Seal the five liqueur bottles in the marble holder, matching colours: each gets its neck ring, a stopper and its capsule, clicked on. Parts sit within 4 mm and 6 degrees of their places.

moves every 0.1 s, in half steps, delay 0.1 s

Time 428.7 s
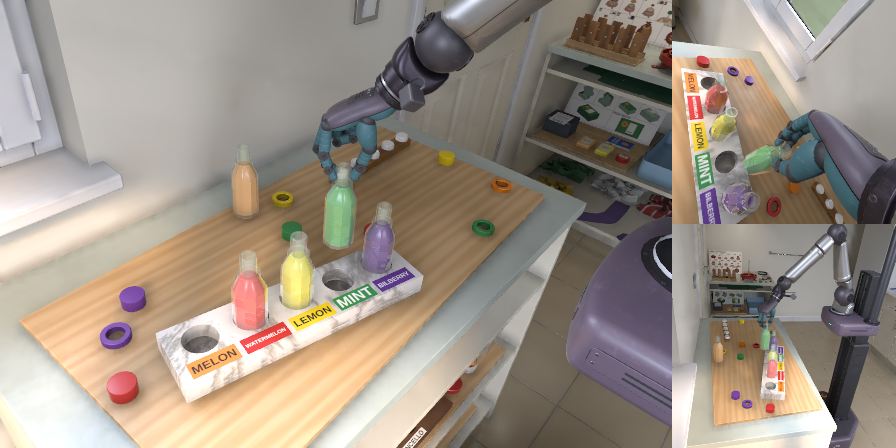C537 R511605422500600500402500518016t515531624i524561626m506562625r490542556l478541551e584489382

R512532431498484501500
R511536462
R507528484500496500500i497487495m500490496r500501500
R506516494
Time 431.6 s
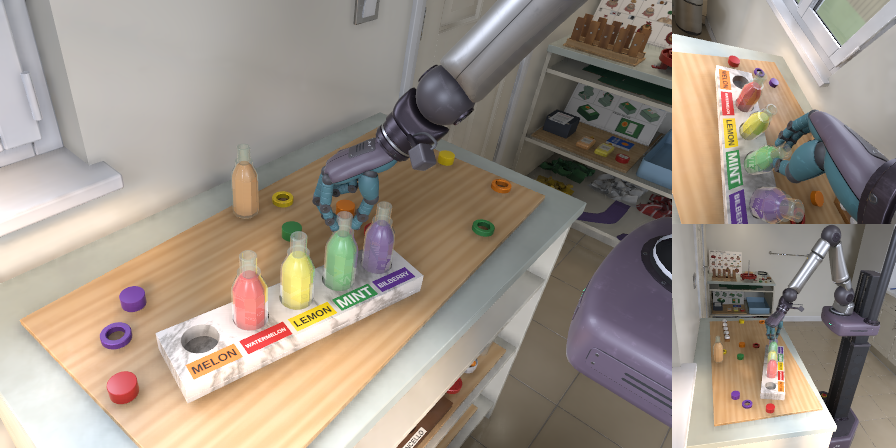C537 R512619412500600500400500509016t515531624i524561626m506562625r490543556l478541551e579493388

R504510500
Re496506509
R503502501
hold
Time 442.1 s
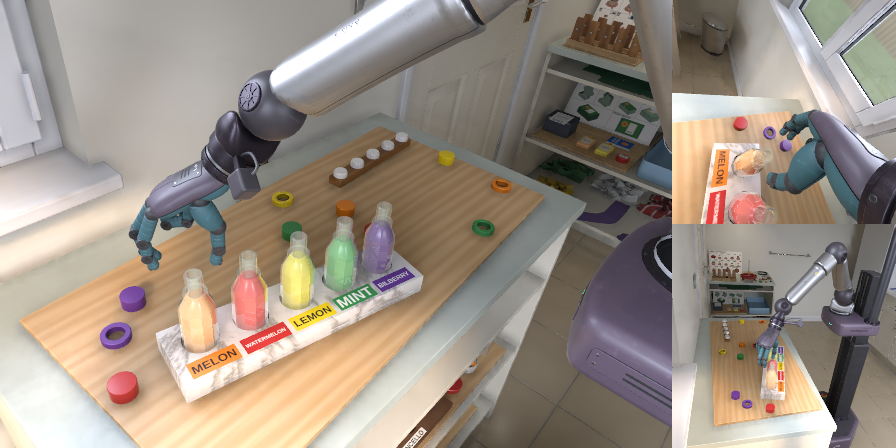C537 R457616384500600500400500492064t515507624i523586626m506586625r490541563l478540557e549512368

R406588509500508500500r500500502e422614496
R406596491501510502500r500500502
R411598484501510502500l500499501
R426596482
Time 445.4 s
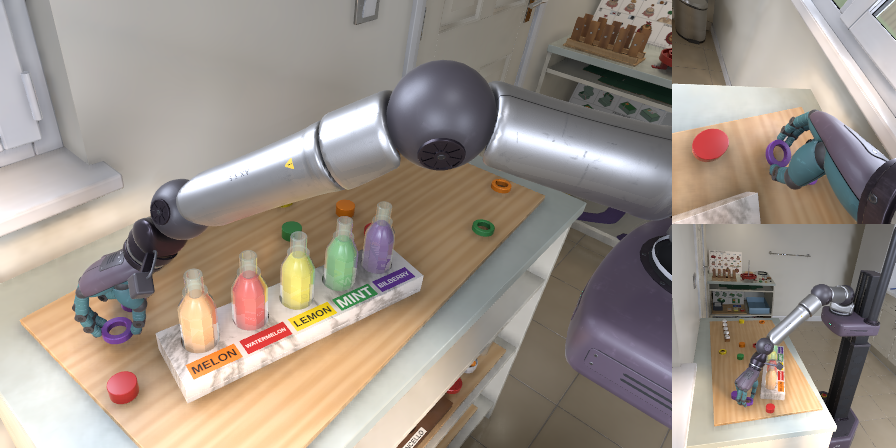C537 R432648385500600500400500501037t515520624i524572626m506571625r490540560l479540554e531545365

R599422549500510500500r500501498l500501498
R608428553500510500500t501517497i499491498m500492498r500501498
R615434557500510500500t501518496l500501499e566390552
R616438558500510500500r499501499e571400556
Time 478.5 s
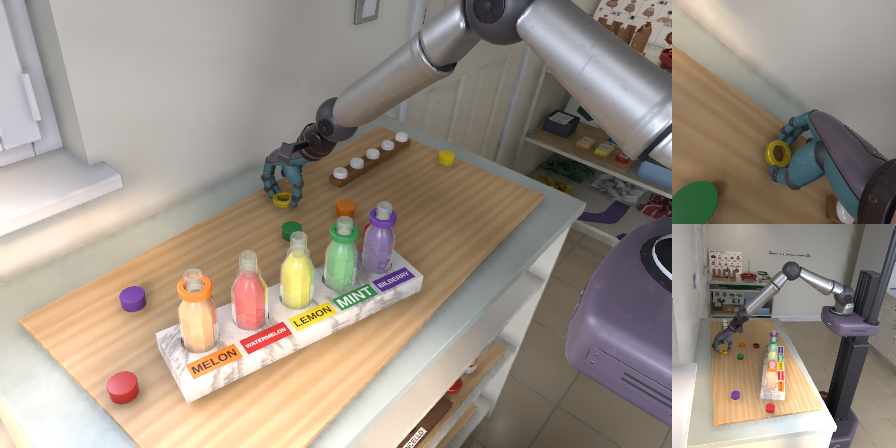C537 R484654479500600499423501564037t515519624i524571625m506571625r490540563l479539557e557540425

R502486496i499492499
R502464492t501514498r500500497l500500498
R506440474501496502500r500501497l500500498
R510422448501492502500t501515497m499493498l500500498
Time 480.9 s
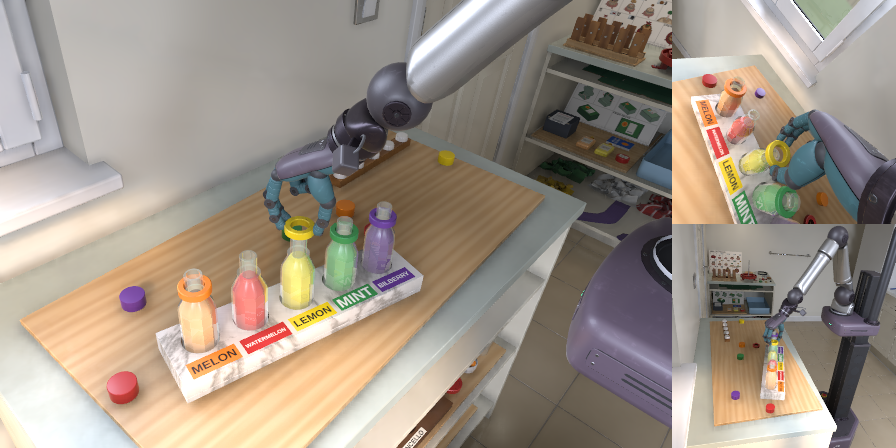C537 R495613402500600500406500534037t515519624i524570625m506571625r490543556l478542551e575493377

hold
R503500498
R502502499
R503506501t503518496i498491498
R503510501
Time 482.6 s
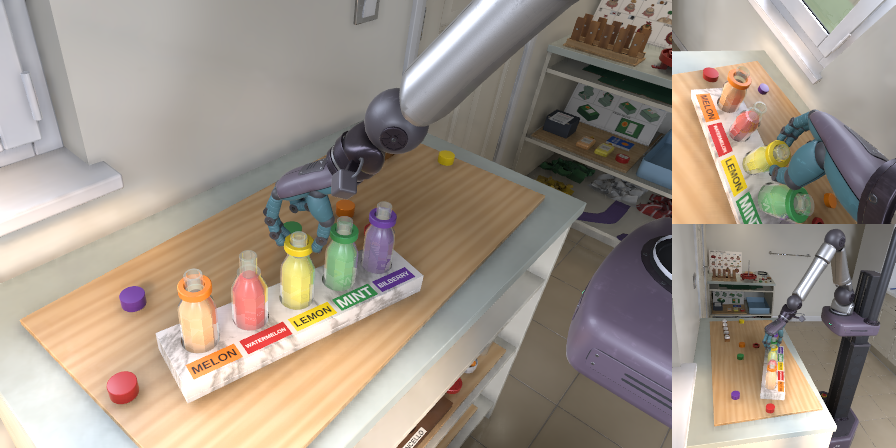C537 R495621402500600500406500534037t515519624i524571625m506570625r490543556l478542551e569496378

R502510499
hold
hold
hold
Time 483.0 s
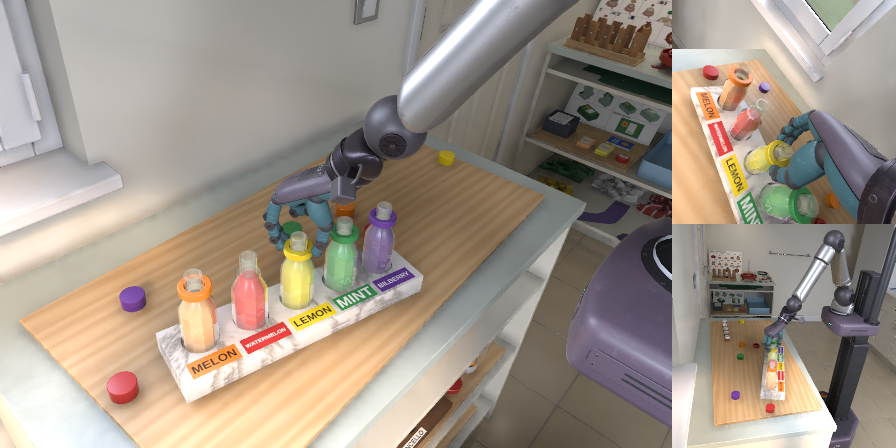C537 R495622402500600500406500534037t515519624i524570625m506570625r490543556l478542551e568497378

Rt500509499i500495499m500495499
R503496501t501500500i500499500m500499500
R503494501t500498500i500502500m500502500
R503488501t500496500i500505500m500504500
R504468500t500491500i500513500m500513500r500499502l500499501
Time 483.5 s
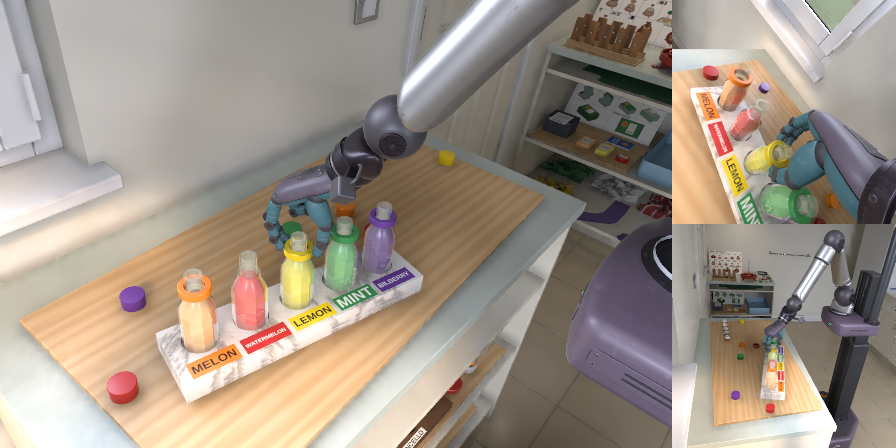C537 R495622402500600500406500534041t515516624i524572626m506572625r490543556l478542551e568497378

R506448506t500489500i500514500m500515500r500497503l501498505
R517440530500502500500t500494500i500510500m500510500r500498506l500499504
R526444559500504500500r500499504l501498504
R540464590500506500500l500499504
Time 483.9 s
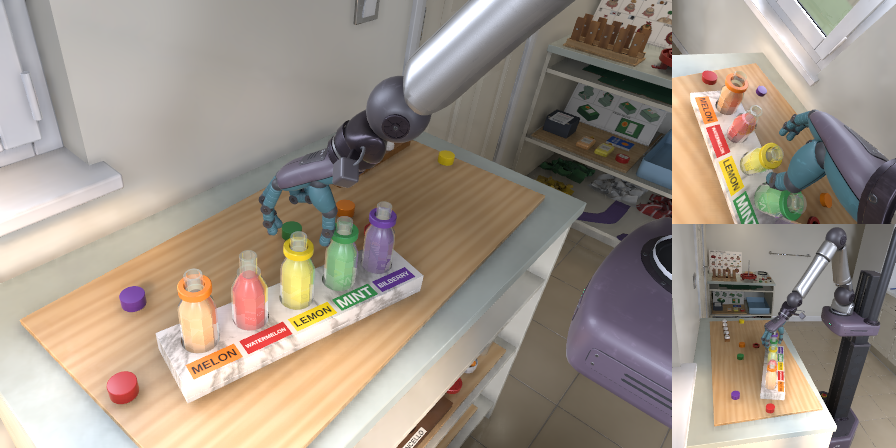C537 R496615403500600500406500534064t515507625i524585626m506586626r490541559l478540554e574493379

R548484613500506500500r500500502l501499504
R557512624500508500500
R560532622498508501500r500500502
R563552616498510501500r500500502l500500501
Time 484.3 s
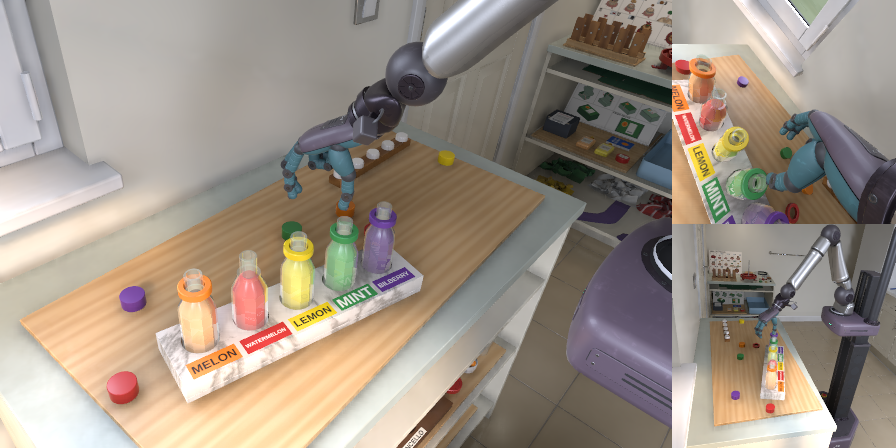C537 R503612420500600501407500538064t515507625i524586626m506586626r490541563l479539559e583492392

R568564608500510500500
R572574599500510500500r500500502
R575582588500510500500
R578588580501512502500
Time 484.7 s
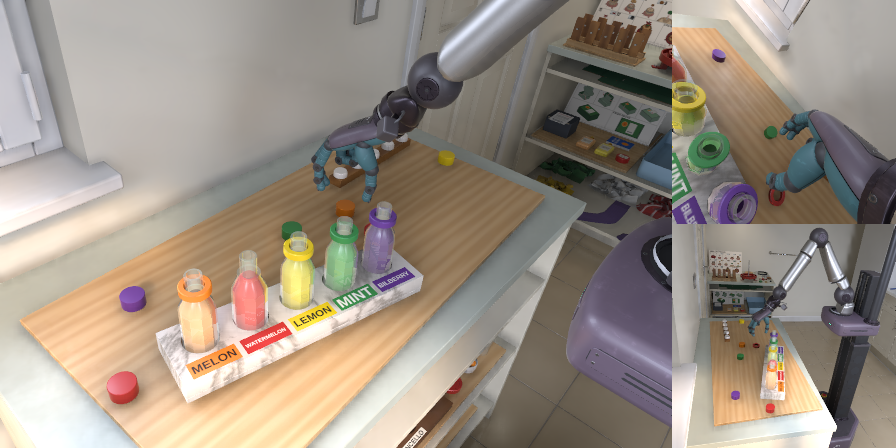C537 R514622439500600500410500543064t515507625i524586626m506586626r490541565l479539559e587499409

R577592571501512502500e506556575
R568594558e496560566
R552590544500506500500e490560559
R534574527e483552544
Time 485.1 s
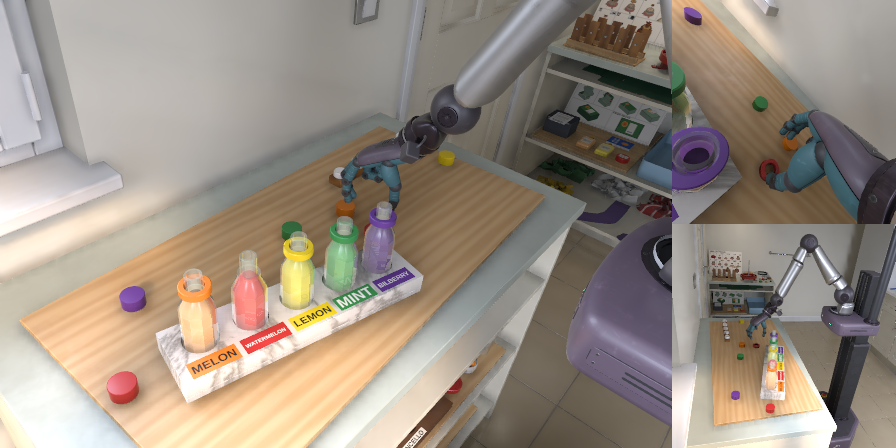C537 R528640453500600500413500549064t515507625i524586626m506586626r491541566l479539560e589511425

R517554513e482540529
R509530504e486524515
Re491512505
R502502499
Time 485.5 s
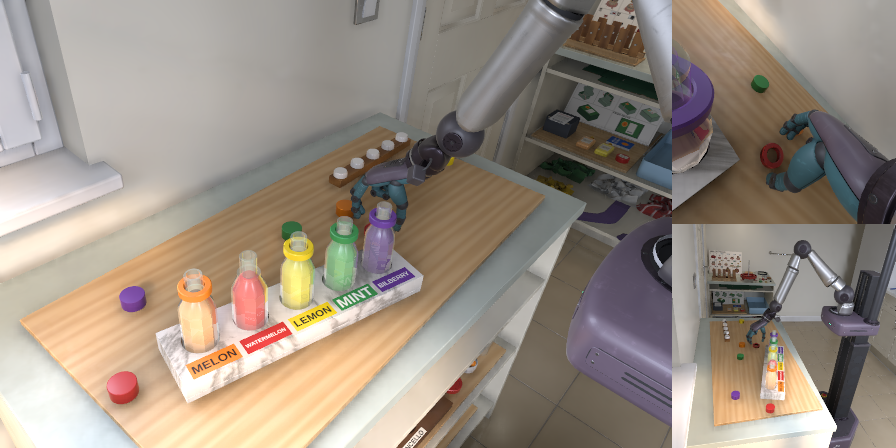C537 R531649456500600500413500550064t515507625i524586626m506586626r491541566l479539560e587516429

hold
hold
hold
hold
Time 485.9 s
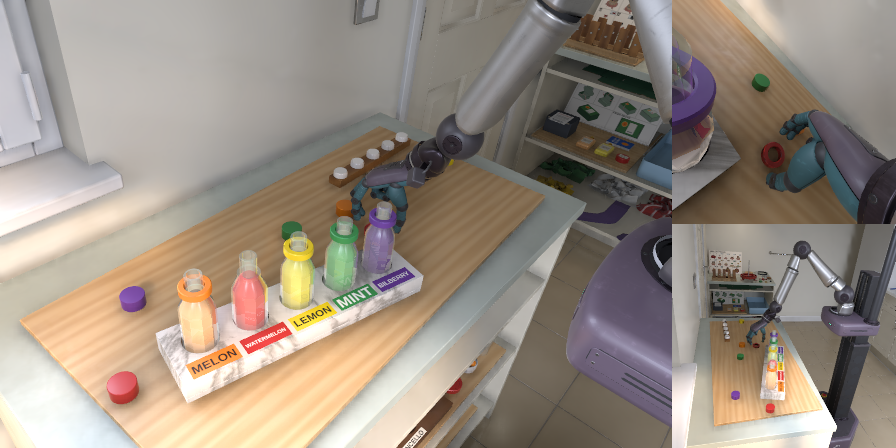C537 R531649456500600500413500550064t515507625i524586626m506586626r491541566l479539560e586516429

hold
R501500497500502500500
hold
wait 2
R500504500t500505500i500496500m500495500
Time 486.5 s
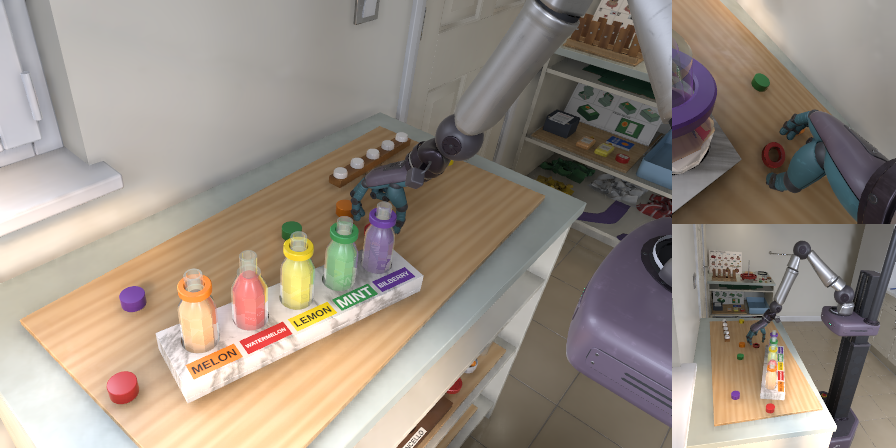C537 R531649456500600500414500550064t515507625i524586626m506586626r491541566l479539560e586516428

R500512500
R500520500i500496500m500495500
R502524499t500504500i500495500m500495500
R502520499t500504500i500495500m500495500
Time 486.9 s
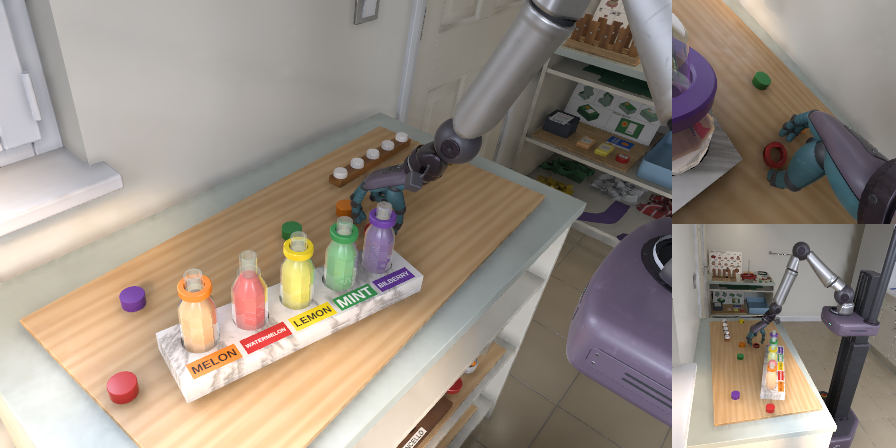C537 R531652456500600500414500550053t515512625i524581626m506580626r491541566l479539560e584518430

R502514499t500504500i500495500m500495500
R502508499t500504500i500495500m500494500
Rt500504500i500494500m500494500
Rt500504500i500494500m500494500
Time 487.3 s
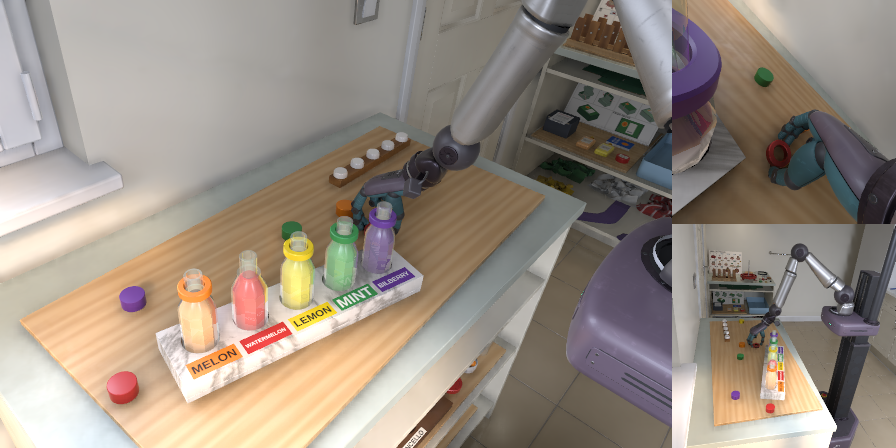C537 R531654456500600500414500550042t515517625i524574626m506573626r491541566l479539560e583520430

Rt499500500i500494500m500499500
Ri500494500
Rt500502499i500498499m500498499
Rt501511499i499497499m500494499r500500499l500500499
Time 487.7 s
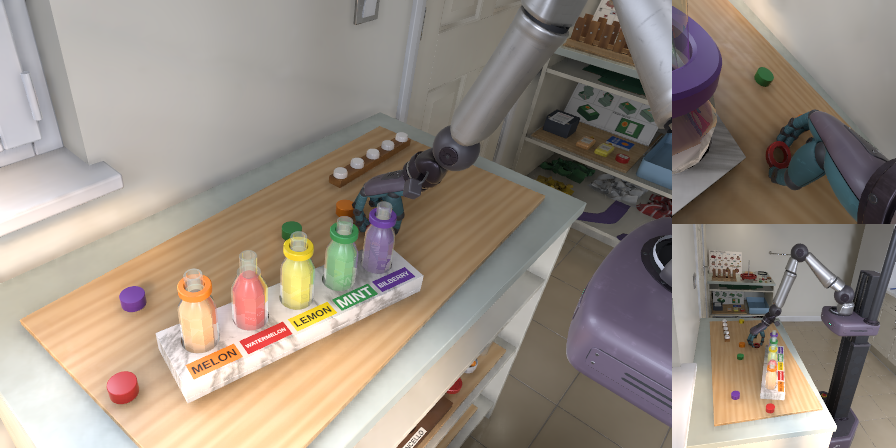C537 R531654456500600500414500550040t515516625i524569626m506571626r491541566l479539560e583520430

Rt502518497i499495498m500492497r500500497l501500497
Rt502518497i499493499m500492498
Rt501518496i499492498m499491497r499500497l501501497
R501486497i499491498r499500497l501501497
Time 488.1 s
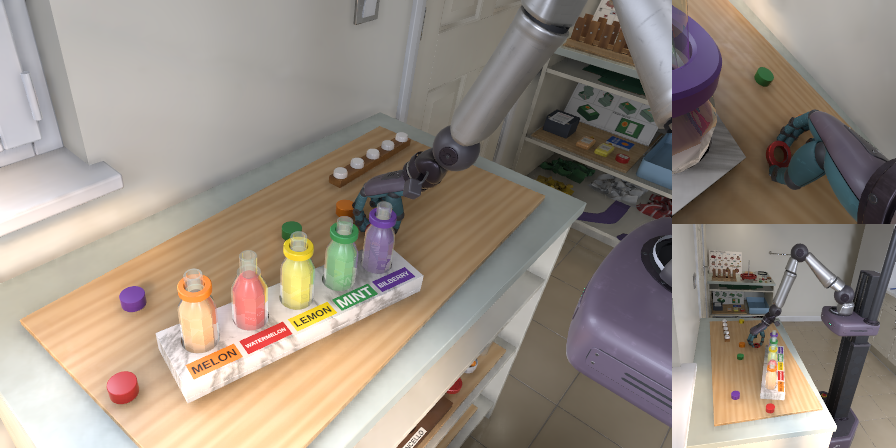C537 R531654456500600500414500550037t515519624i524570625m506571625r490541562l479539557e583520430

R497466495m499490497
R487442485500498500500t501518497m500490497r500500497l500500498
R470424467500494500500r500501497l500500498
R451416450500492500500t501519496l500500498
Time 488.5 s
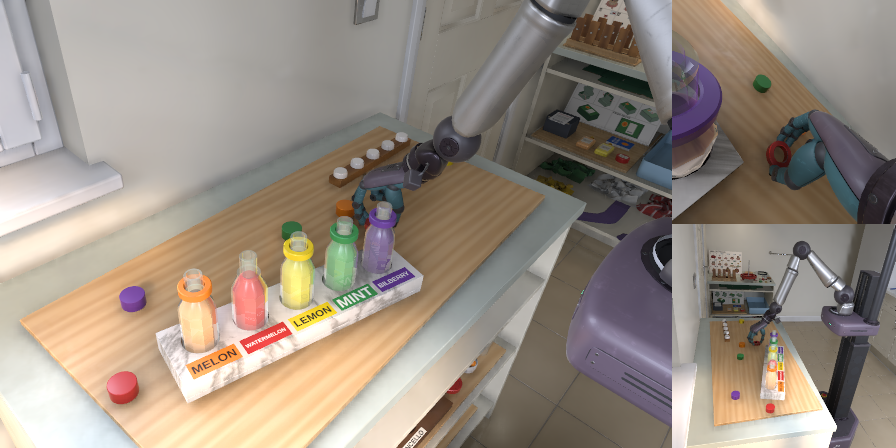C537 R528646454500600500413500549036t515519624i524570625m506570625r490541559l479540554e585514426

R437416434500490500500r500501498l500501498
R428420426500490500500
R425424421500490500500
R423428417500488500500r500501499l500501499
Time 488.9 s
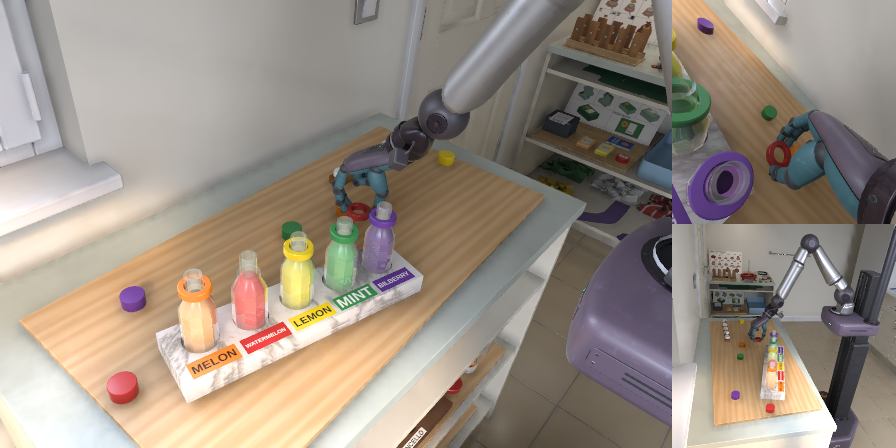C537 R516632442500600500410500544036t515519624i524570625m506570625r490542557l478541552e582504414

R425432416500488500500
R424434414500488500500
R426436411500490500500
R429438407500490500500
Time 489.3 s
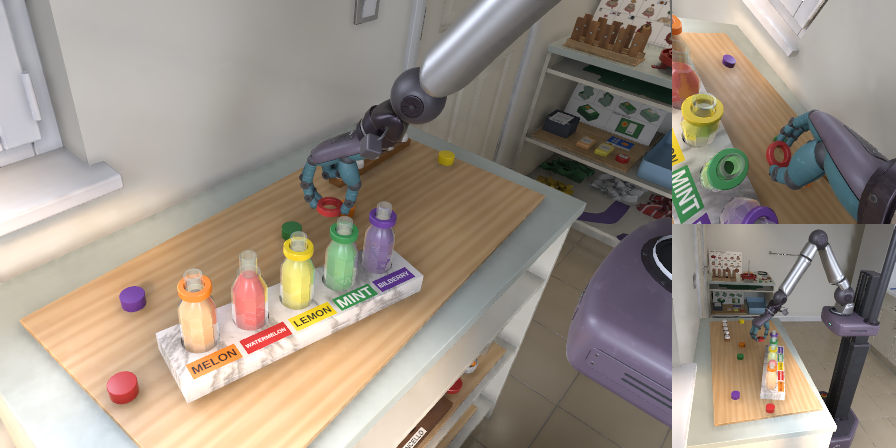C537 R503621428500600500407500538036t515519624i524570625m506570625r490542556l478541551e578498400

R431442403500490500500
R434446400498490501500
R436450396498490501500
R440458394500490500500
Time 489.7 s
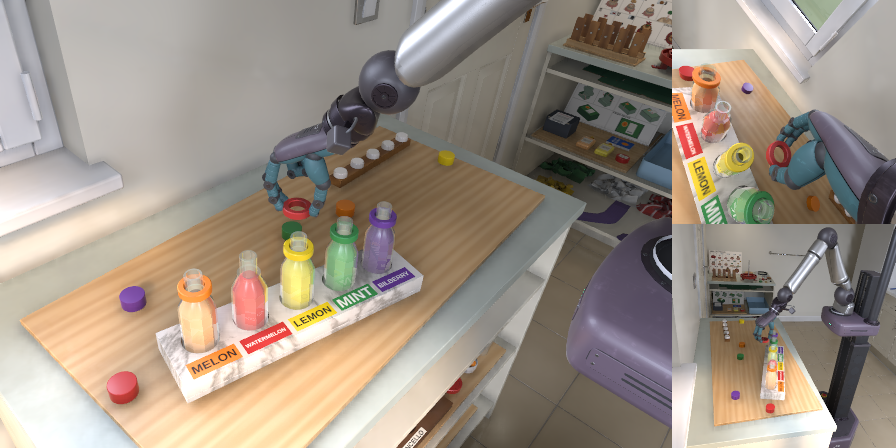C537 R491612411500600500405500532036t515519624i524570625m506570625r490542556l478541551e575495387

R442466393501490502500
R447482402501490502500
R455502417
R469520442500494500500
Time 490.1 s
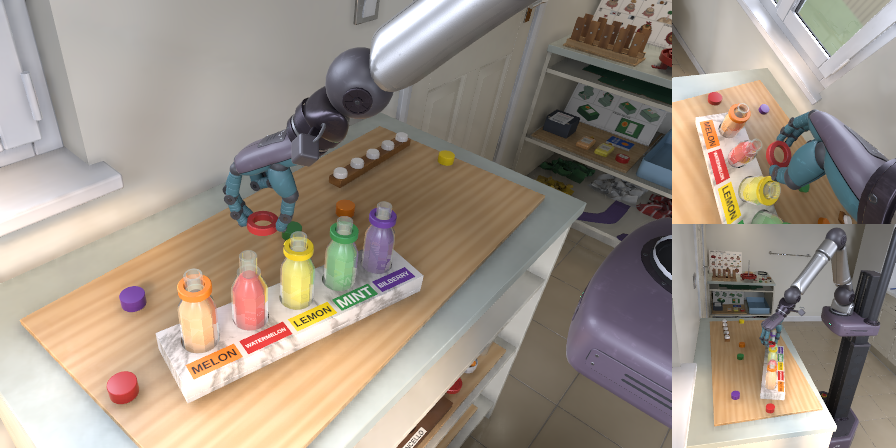C537 R481608393500600500404500527036t515519624i524570625m506570625r490542556l478541551e570495376

R483530466
R495528487
hold
hold
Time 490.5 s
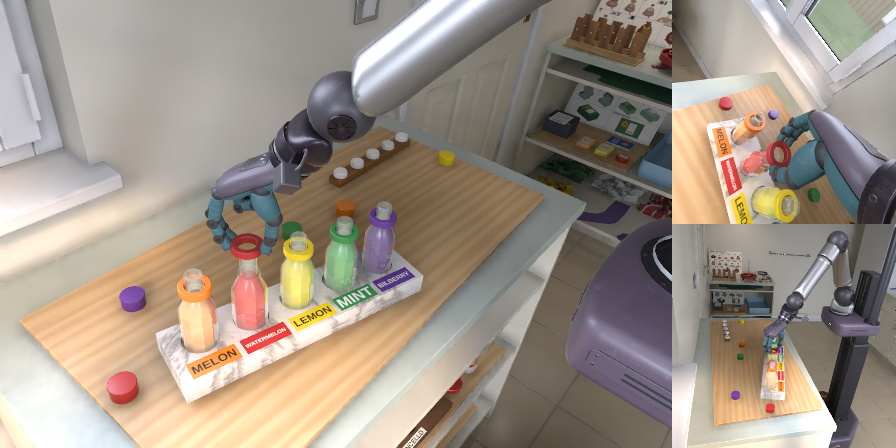C537 R478613389500600500403500526036t515519624i524570625m506570625r490542556l478541551e566498373

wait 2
R504500500
R504504500
R504508500
R503510501
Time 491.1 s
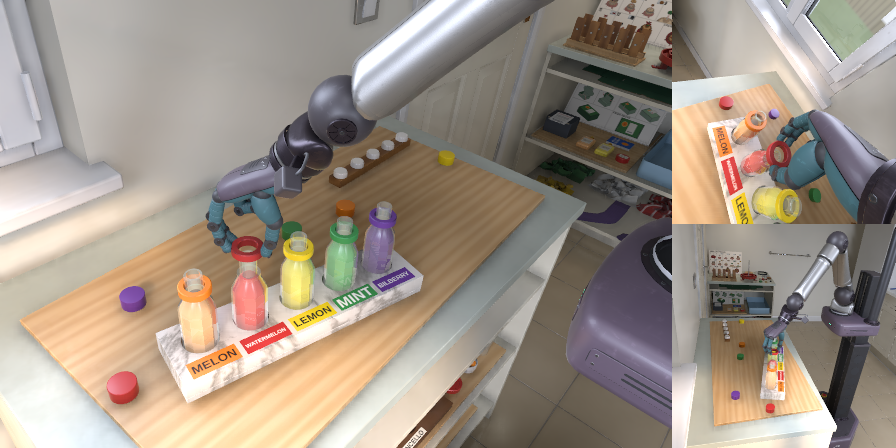C537 R479614389500600500403500526036t515519624i524570625m506570625r490542556l478541551e566498373

R503512501
R503512501
R503512501
R504512500
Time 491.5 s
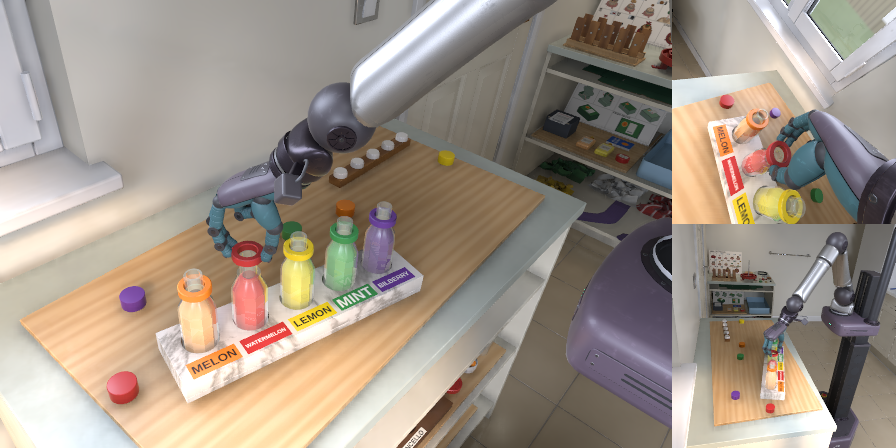C537 R478616389500600500403500526036t515519624i524570625m506570625r490542556l478541551e564499373

R503512501
R503512501
R503512501
R504514500
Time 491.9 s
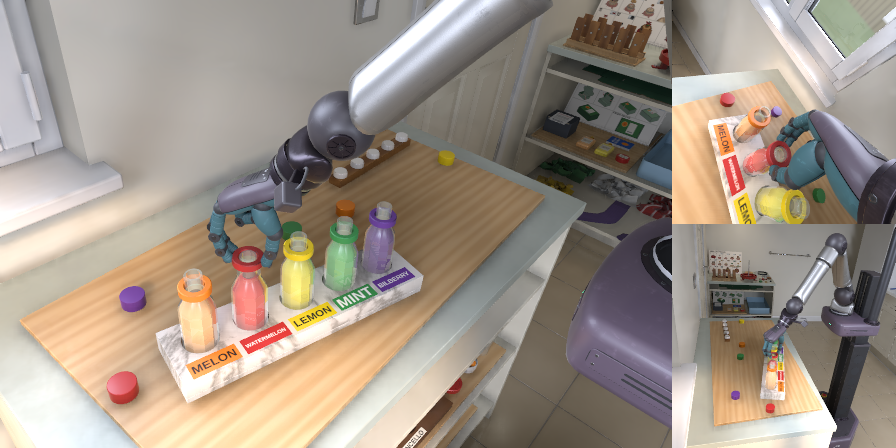C537 R478618389500600500403500526036t515519624i524570625m506570625r490542556l478541551e563500373

R503514498
R502512499
R502512499
R503510501
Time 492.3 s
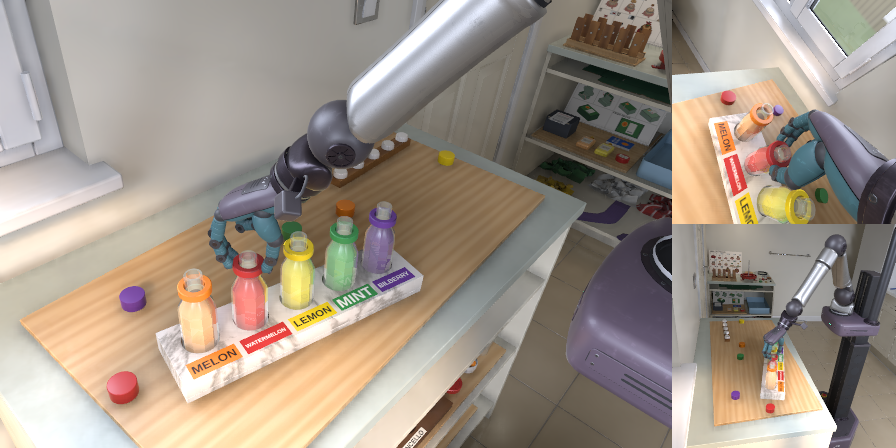C537 R478621389500600500403500526036t515519624i524570625m506570625r490542556l478541551e561501372

hold
hold
hold
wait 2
Rt500511498i499494499m500493498
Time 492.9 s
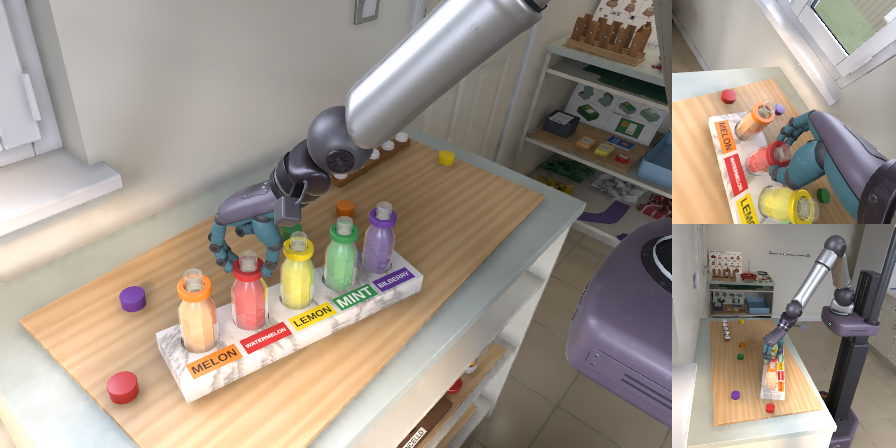C537 R478622389500600500403500526037t515518624i524570625m506570625r490542556l478541551e560502372

R503496501t500502500i500499500m500499500
R503492501t500498500i500502500m500502500
R503486501t500497500i500504500m500504500
R503468501t500495500i500508500m500508500r500499501l500499501
R506450506500502500500r500499504l501498503
R516440528500506500500t500499500m500504500l501498505
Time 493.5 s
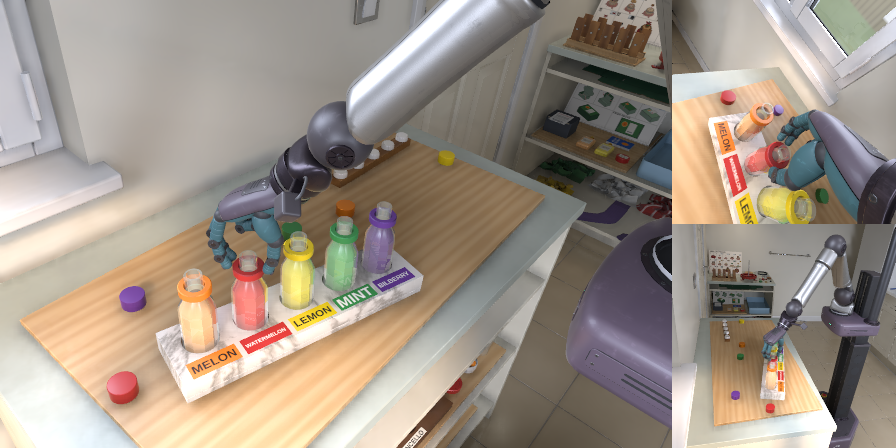C537 R478619389500600500403500526047t515514625i524576626m506577626r490542557l478541552e563500373

R529444555500510500500t500502500r500499507l500499503
R543464588500514500500l500500502
R553482610500518500500r500499505l500500502
R559500625500522500500r500500502
